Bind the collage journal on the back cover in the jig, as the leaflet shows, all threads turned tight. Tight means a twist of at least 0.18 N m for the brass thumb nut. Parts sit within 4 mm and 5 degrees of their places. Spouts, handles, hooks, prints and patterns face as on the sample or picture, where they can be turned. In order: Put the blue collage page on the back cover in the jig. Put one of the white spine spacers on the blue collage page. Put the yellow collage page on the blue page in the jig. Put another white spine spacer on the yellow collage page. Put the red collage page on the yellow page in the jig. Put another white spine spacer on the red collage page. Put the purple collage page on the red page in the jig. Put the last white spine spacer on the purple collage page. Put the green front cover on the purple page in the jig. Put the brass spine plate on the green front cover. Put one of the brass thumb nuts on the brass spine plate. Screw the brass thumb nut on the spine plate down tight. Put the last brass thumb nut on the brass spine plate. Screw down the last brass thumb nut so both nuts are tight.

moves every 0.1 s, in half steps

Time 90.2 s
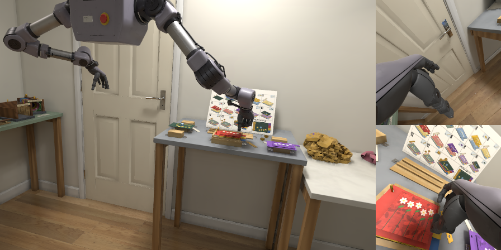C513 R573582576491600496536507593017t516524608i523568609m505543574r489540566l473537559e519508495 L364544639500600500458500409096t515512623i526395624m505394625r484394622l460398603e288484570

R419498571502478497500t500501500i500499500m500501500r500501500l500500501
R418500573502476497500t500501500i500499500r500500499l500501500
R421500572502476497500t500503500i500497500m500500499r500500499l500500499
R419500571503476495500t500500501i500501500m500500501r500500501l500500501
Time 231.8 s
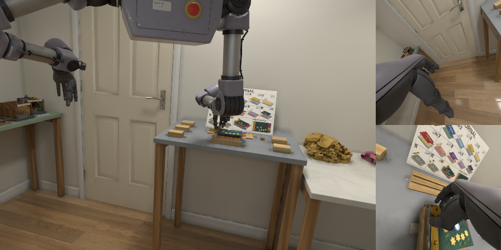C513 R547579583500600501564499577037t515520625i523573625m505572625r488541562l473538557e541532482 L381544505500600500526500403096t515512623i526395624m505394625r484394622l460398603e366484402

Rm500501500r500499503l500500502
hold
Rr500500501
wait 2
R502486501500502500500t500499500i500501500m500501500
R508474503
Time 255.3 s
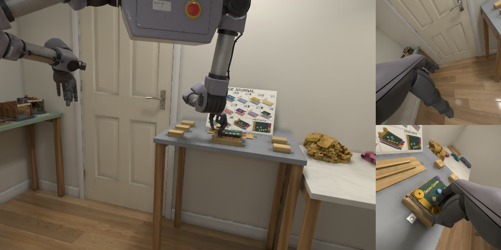C513 R543578568500600500600500499021t514528625i522564625m505564625r488543556l472540550e525532487 L381544505500600500526500403096t515512623i526395624m505394625r484394622l460398603e366484402

R501500498500422500500t500498500i500504500m500503500
R501502496500404500500t500497499m500504500
R501502498500392500500t499497499
R501500498500384500500t500498500i500501500r500499503l500499502
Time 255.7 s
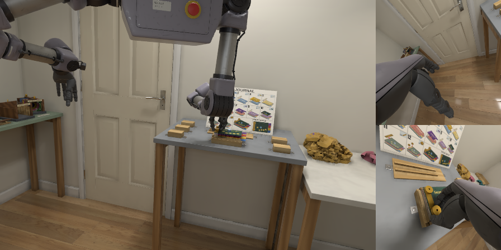C513 R543579568500600499582501558028t515525624i522567625m505568625r488543556l472540550e531532472 L381544505500600500526500403096t515512623i526395624m505394625r484394622l460398603e366484402

R501498498502382501500t501500500i500501500r500498506l501498505
R500498500502386501500t500501500r500497507l501498506
R500498500502386501500t500501500r500499506l500498505
R500500500502384501500t500501500r500500504l500499504
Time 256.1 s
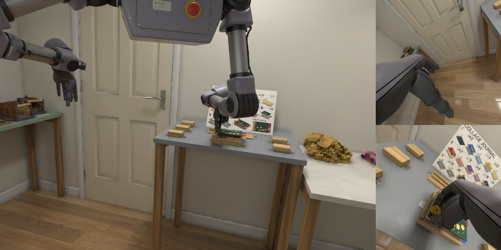C513 R543578568501600499514501599029t515525624i522568625m505568625r489540563l473538556e552528463 L381544505500600500526500403096t515512623i526395624m505394625r484394622l460398603e366484402

R501500498501382503500r500500503l500500503
R500498500501382503500
R500496500501384503500l500500501
R500498500499386502500
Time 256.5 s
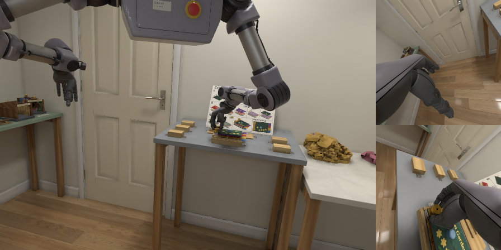C513 R543579567501600500436501577028t515525624i522568625m505568625r489540566l473538559e578519472 L381544505500600500526500403096t515512623i526395624m505394625r484394622l460398603e366484402

R500498500499386502500
R499496502498386503500
R500496500498388503500
R499496502498394503500
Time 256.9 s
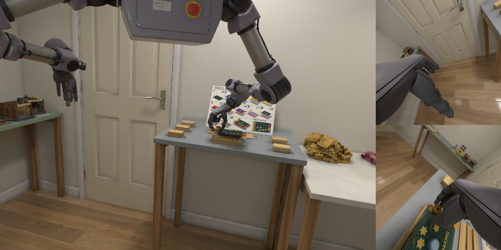C513 R543579567501600500400501508028t515525624i522568625m505568625r489540566l473537559e582516490 L381544505500600500526500403096t515512623i526395624m505394625r484394622l460398603e366484402

R497498501498406503500t500502500i500499500m500498500
R497498501499428502500t500505500i500496500m500495500
R500498500500450500500m500495500
R501500498498474499500t500505500i500496500m500495500
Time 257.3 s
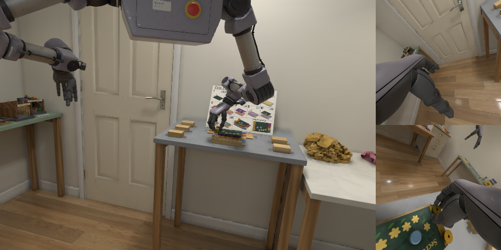C513 R543578567500600501410500456022t515529624i522566625m505565626r489540566l473537559e572520502 L381544505500600500526500403096t515512623i526395624m505394625r484394622l460398603e366484402

Rt500504500i500501500m500499500
Rt500503499i500498499m500498499
Rt501509497i500495498m500495497r500501498l500500498
R500500500500502500500r500500497
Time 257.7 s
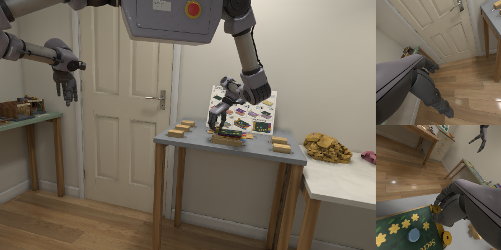C513 R543578567500600500412500453019t515530624i522565625m505564625r489540565l473537559e570521503 L381544505500600500526500403096t515512623i526395624m505394625r484394622l460398603e366484402

R500500500500516500500t501510497i500495499m500494498l500500497
R500500500500534500500t501510497i500495499r500500497
R501500498500556500500m500494498r500500497l500500498
R500500500500576500500t502511497i500494499l500500498
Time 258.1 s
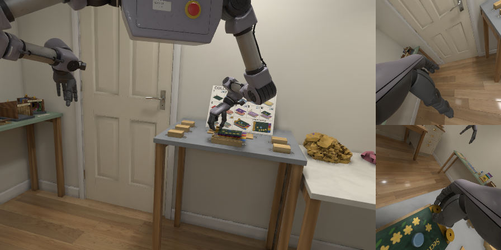C513 R543578567501600500403501474018t515531624i522565625m505563625r489540561l473537556e576519498 L381544505500600500526500403096t515512623i526395624m505394625r484394622l460398603e366484402

R500500500502596501500t502513496i499493498m500493497r500500497l500500498
R500500500502608501500t502515496i499492498m500492497l500500498
R500500500502614501500r500501497l500501498
R500500500502614501500l500501498
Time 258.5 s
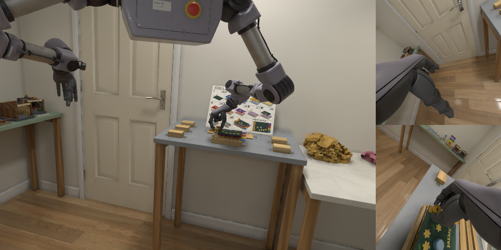C513 R543578567500600499411501545018t515531624i522565625m505563625r489540558l473538554e584515482 L381544505500600500526500403096t515512623i526395624m505394625r484394622l460398603e366484402

R499500502503616499500l500501498
R499500502503616499500r500501499
R499500502503616499500
R501500503501612498500r500501499l500501499
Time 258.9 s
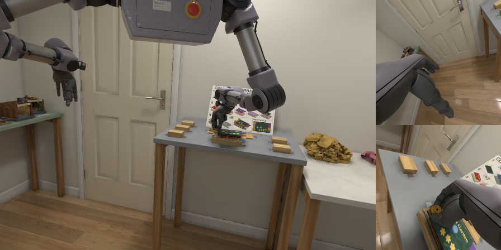C513 R543578567499600499472500596018t515531624i522565625m505562625r488542557l473539552e568523465 L381544505500600500526500403096t515512623i526395624m505394625r484394622l460398603e366484402

R501500503499614497500
R501500503499614497500
R501500503501616496500
R501500503501614496500
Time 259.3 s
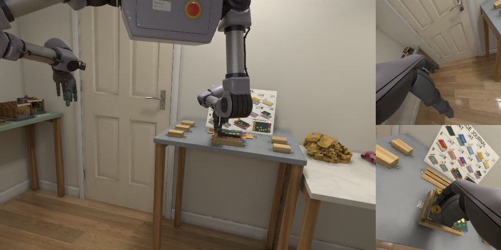C513 R543579567499600500551501586018t515530624i522564625m505562625r488542556l472540551e541530465 L380544505500600500526500403096t515512623i526395624m505394625r484394622l460398603e366484402

R501500503499614497500
R503498502499612497500
R503498502499604497500
R503498502498592499500t502513496i500495498m500496498r500501500l500501500
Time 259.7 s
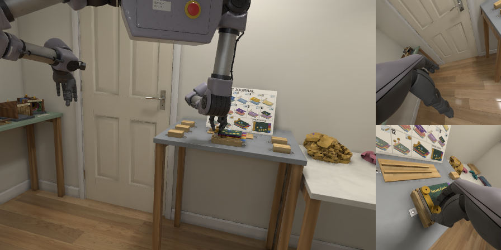C513 R543578567499600501597500525018t514530624i522563625m505562625r488542556l472540551e527532479 L380544505500600500526500403096t515512623i526395624m505394625r484394622l460398603e366484402

R503498502498572499500t501504499i500499500m500499500r500501500
R503498502497548498500t501500500i500501500m500501500r500499500l500499500
R502500501498510499500t501500500r500499500l500499500
R502502501498478499500t501500500i500502500m500501500
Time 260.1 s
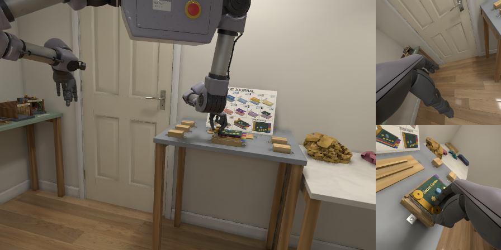C513 R543578568500600501600500491021t514528625i522564625m505563625r488542556l472539551e525531488 L381544505500600500526500403096t515512623i526395624m505394625r484394622l460398603e366484402

R500502500498446499500t501500500m500501500
R500500500500422500500t501498500i500504500m500503500
R499500497500404500500i500502500m500504499
R499502497500392500500t500498499m500503500
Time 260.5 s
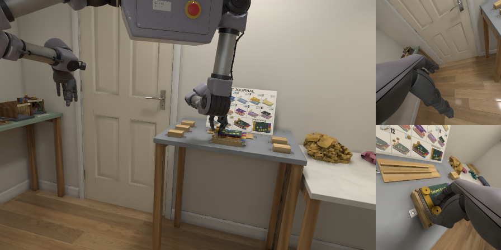C513 R543579568500600500591500541026t515526625i522567625m505566625r488542556l472539551e528532476 L381544505500600500526500403096t515512623i526395624m505394625r484394622l460398603e366484402

R501500498500388500500m500501500
R501500498502386501500m500501500r500499503l500499502
R501498498502386501500m500501500r500499505l500499504
R500498500502386501500i500501500r500499507l501498505
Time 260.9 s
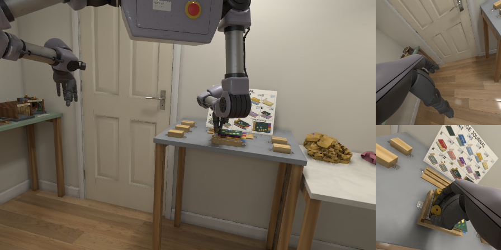C513 R543579567501600500533500594028t515525624i522567625m505567625r488541559l473538553e545529463 L381544505500600500526500403096t515512623i526395624m505394625r484394622l460398603e366484402

R500498500501386503500r500499506l500499505
R500500500499386502500r500499505l500500505
R501500498499388502500
R498500499499388502500l500500502
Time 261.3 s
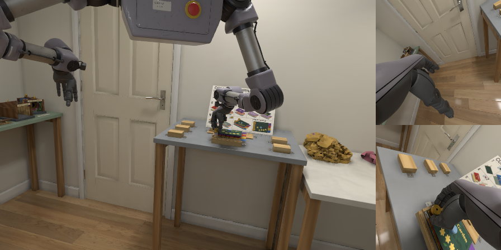C513 R543579567501600500454501589028t515525624i522568625m505568625r489540565l473538559e572522468 L381544505500600500526500403096t515512623i526395624m505394625r484394622l460398603e366484402

R500498500499386502500
R500498500498384503500
R502498501498384503500
R502498501498386503500
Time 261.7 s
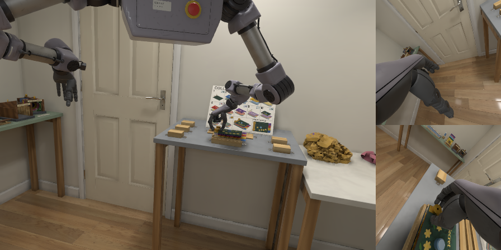C513 R543579567501600501404501527028t515525624i522568625m505568625r489540566l473537560e584516486 L381544505500600500526500403096t515512623i526395624m505394625r484394622l460398603e366484402

R500496500498396503500
R500496500497408501500t500500501m500499501
R498498499497430501500t500503501i500496501m500496501
R497498501497450501500t500504500i500496500
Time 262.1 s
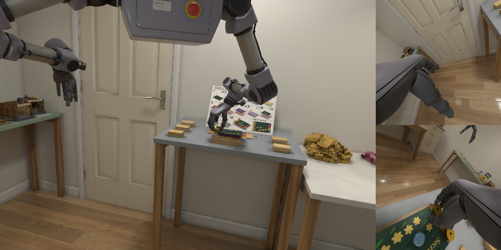C513 R543579567500600501407500464027t515525624i522568625m505567626r489540566l473537560e574520500 L380544505500600500526500403096t515512623i526395624m505394625r484394622l460398603e366484402

R500500500497472501500t500506500i500495500m500494500
Rt500505500i499494500m500494500
Rt500499500i500499500m500498499
Rt501506498i500497499m500497498l500500499
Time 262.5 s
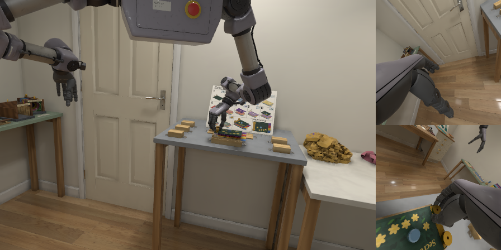C513 R543578567499600500412499453020t515528625i522564626m505563626r489540566l473537560e571520503 L381544505500600500526500403096t515512623i526395624m505394625r484394622l460398603e366484402

R502500501501504498500t501513496i500495498m500494497r500500497l500500497
R502500501501516498500t502518494i499492497m500492496
R500500500500534500500t501516495r500500497
R500500500500558500500t502516495i499491497m500490496r500500497l500500498
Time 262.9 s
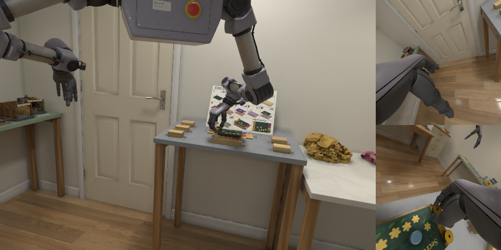C513 R543579567500600500407500464018t515530624i522563625m505563625r489540563l473537557e573520501 L381544505500600500526500403096t515512623i526395624m505394625r484394622l460398603e366484402

R500498500500578500500l500500498
R500498500500594500500r500500497l500500498
R500500500502606501500r500501497l500500498
R500500500502612501500
